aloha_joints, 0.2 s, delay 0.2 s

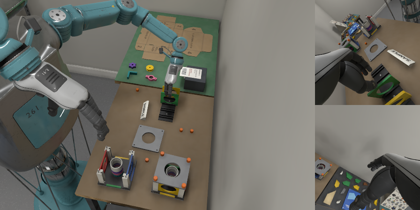R joints 120 31 -60 103 86 -115 68, 413 -138 592, 0 0 -100, 100 0 0, 96, tips 15 -12 123, 21 106 124, 4 106 125. L joints 74 70 -97 68 135 -65 -101, 416 446 123, 0 0 -100, -16 99 0, 27, tips 15 -26 124, 21 -68 126, 4 -68 126. Torso joints 389. Base. Camera 663 -356 997, -23 61 -76, 92 39 3
[1.283, 1.223, -1.685, 1.193, 2.349, -1.129, -1.771, 0.28, 0.015, -0.026, 0.124, 0.021, -0.068, 0.126, 0.004, -0.068, 0.126, 2.095, 0.548, -1.052, 1.794, 1.495, -2.011, 1.185, 1.00, 0.015, -0.012, 0.123, 0.021, 0.106, 0.124, 0.004, 0.106, 0.125, 0.389, 0.000, 0.000, 0.000]

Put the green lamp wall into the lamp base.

[1.247, 1.207, -1.673, 1.111, 2.378, -1.137, -1.807, 0.28, 0.015, -0.026, 0.124, 0.021, -0.068, 0.126, 0.004, -0.068, 0.126, 2.096, 0.548, -1.052, 1.794, 1.495, -2.011, 1.185, 1.00, 0.015, -0.012, 0.123, 0.021, 0.106, 0.124, 0.004, 0.106, 0.125, 0.389, 0.000, 0.000, 0.000]
